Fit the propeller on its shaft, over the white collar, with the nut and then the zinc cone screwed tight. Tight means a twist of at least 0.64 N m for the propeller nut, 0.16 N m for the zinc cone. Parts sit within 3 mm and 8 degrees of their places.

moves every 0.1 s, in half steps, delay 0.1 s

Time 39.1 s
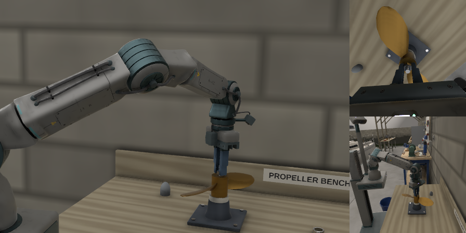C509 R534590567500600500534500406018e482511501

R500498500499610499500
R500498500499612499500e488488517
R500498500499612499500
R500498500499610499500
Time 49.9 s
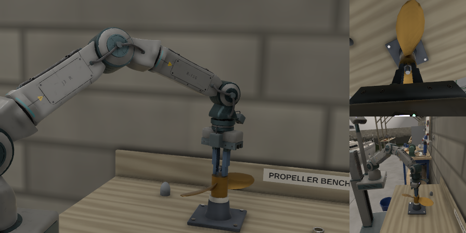C509 R535591567500600500578500438018e460504532

R499498499500522500500
hold
hold
hold
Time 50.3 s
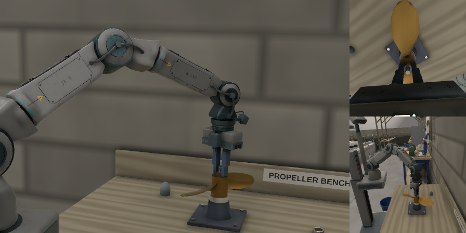C509 R535591567500600500571500430019e460504533

hold
R499498499500504500514
hold
R500500500
hold
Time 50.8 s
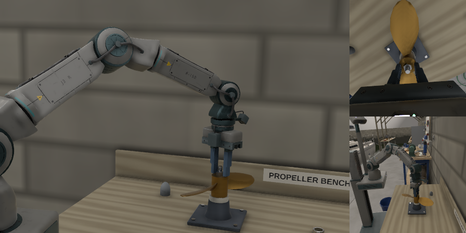C509 R535590567500600500570500429033e459504533

hold
hold
R499476501
R494454506500494500503
R481444524500468500500
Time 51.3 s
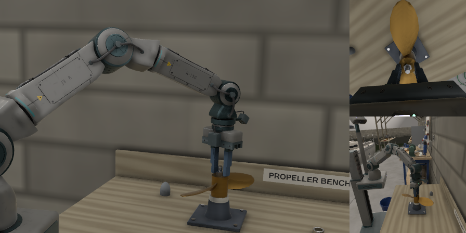C509 R535589567500600500570500429033e459504533

R466450543500442500506
R455470560500420500500
R447494567500408500509e487492507
R449514568500402500500
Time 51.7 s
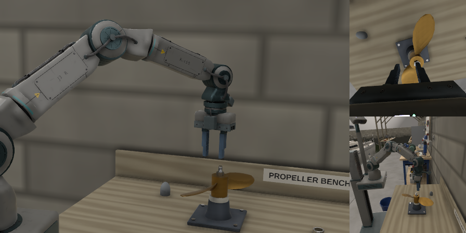C509 R529579575500600500592500461039e455500533

R452526565501402501503
R450536564500402503500
R452544562500402500504
R455548560500402500500
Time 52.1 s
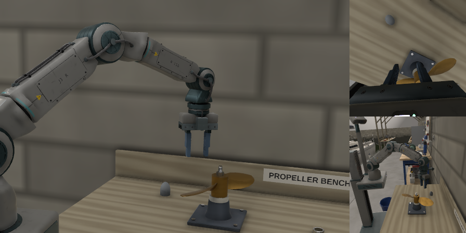C509 R518584590500600500594500533045e454501536

R453550558501402501503
R455554557501402501500
R456554558501402501503
R456554558500404500500
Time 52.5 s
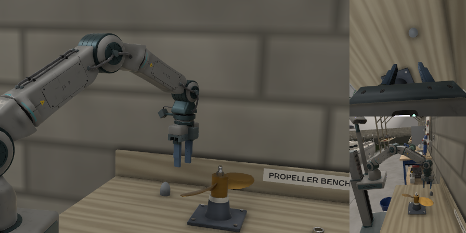C509 R507595603500600500547500588052e453507541

R458554554500406500500
R462548547501418501500e507540519
R471538539501436501503e507536513
R482524525500456500500
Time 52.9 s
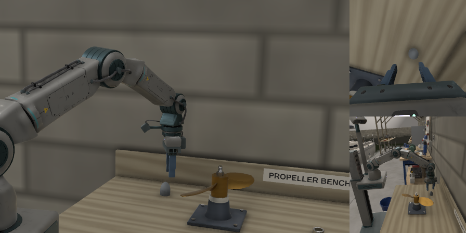C509 R498606615500600500480500598055e454516546

R487512515500474500500
R494506506
hold
hold
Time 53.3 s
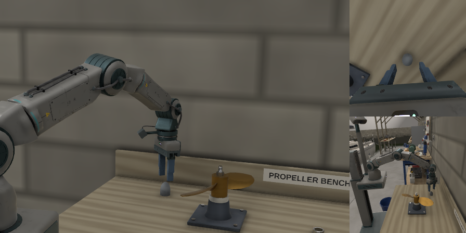C509 R495610618500600500459500591058e454520548

R500498500500500500500
R500502500
R499520499
R499540499
R497550497
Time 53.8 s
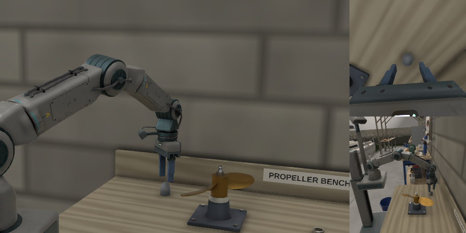C509 R495612618500600500459500591058e455521548

R499550499
R499540499
R500528500
R500512500
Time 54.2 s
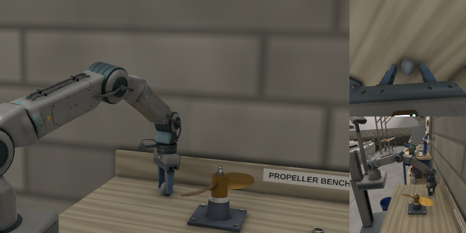C509 R495622618500600500459500591058e455526550

R500504500
hold
hold
R500500500500500500460
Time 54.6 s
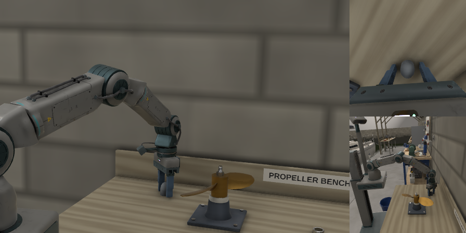C509 R495624618500600500459500591058e456527550

R500500500500500500460
R500500500500500500460
R500500500500500500490
R500496500500498500490
R500484500500484500490
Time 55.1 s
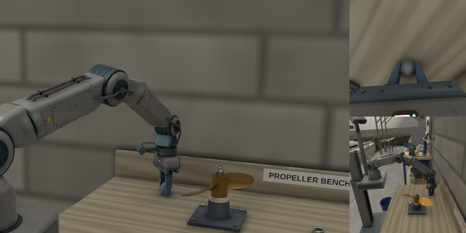C509 R495624618500600500459500591033e456527550

R500464500501464501500
R501442499501442501500
R504424496500424500500
R509418489500410500500
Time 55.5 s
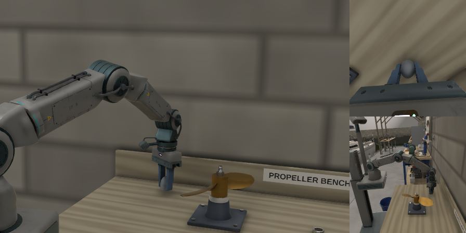C509 R495617618500600500437500578033e456523548

R515422481500402500500
R523430469501400501500
R531438460501400501500e531466448
R540448449500400500500e535472444
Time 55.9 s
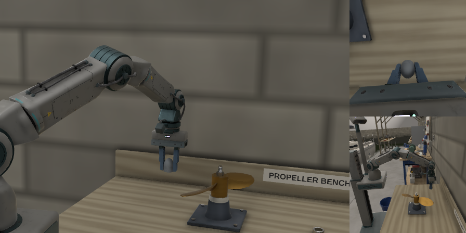C509 R498601614500600500402500518033e459514541

R547458439500400500500
R551464432500400500500
R554466429500400500500
R556468428500398500500
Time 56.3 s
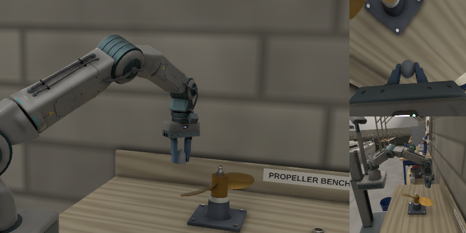C509 R508591601500600500416500446033e467509528

R556470428500398500500
R554470426499400501500
R554470426499400501500e533502436
R556470428501400501500e530504436
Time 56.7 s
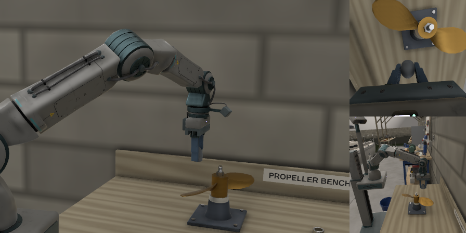C509 R520585586500600500476500403033e473506514

R554472429501406501500e524504441
R544478442500420500500
R532488456500436500500
R521502472500458500500
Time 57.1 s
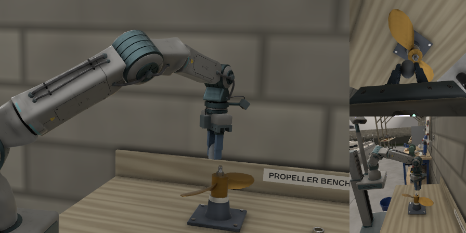C509 R531579571500600500543500410033e479507502

R513512482500476500500
R504510493500488500500
hold
hold
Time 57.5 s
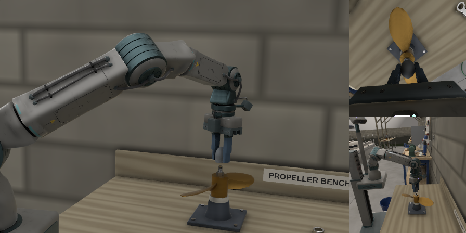C509 R534581567500600500562500422033e481508499

hold
hold
R500506503
R501512504
R501514504
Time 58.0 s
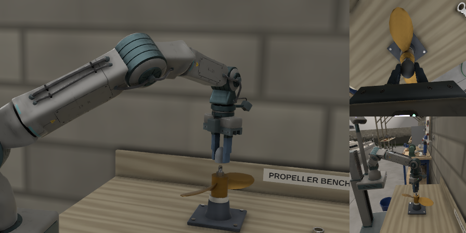C509 R534581567500600500562500422033e481509499

R501512501
R500514500
R499516499
R500518500
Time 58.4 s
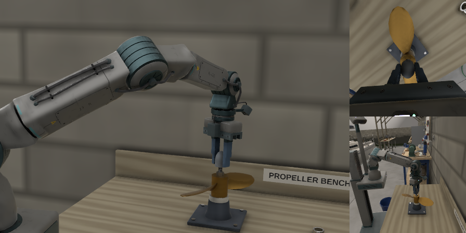C509 R534584567500600500562500422033e481510500

R501512499
R500504500
hold
hold
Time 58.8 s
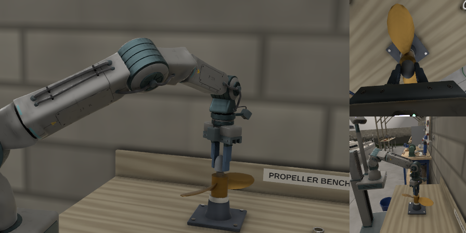C509 R534587567500600500562500422033e482511500

R501500501500546500500
R501500501500594500500
R501500501499612499500
R501500501499612499500e488486514
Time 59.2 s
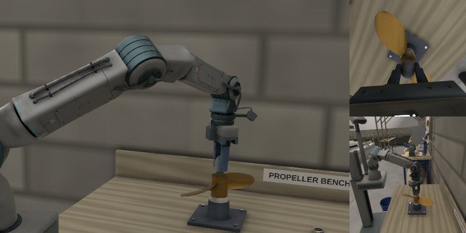C509 R534587567500600500523500403033e481510501

R501500501499612499500
R501500501499612499500
R500500500497612500500
R500500500497614500500
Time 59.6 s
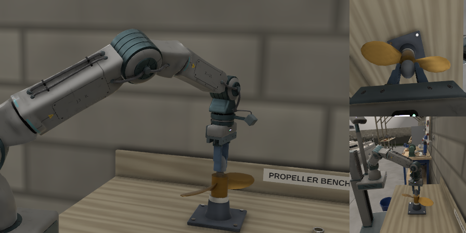C509 R534587567500600501443501418033e478506504

R500500500497614500500
R500500500497612500500
R500500500499610501500
R501500501499612501500e490498518
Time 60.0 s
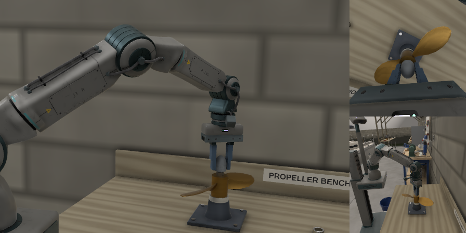C509 R535587567500600501401500488033e474503509

R501500501499612501500
R501500501500612500500
R501500501500612500500
R500500500499610501500
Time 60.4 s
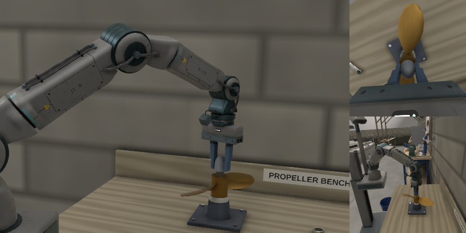C509 R535587567500600500425500566033e471502513

R500500500497610500500
R501500501499612499500
R501500501499612499500
R501500501499612499500
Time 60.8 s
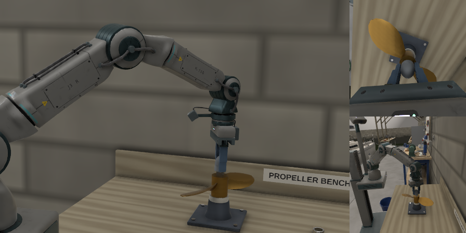C509 R535587567500600501498499600033e468501518

R501500501497612500500e488502520
R501500501497612500500
R501500501497610500500
R501500501497610500500
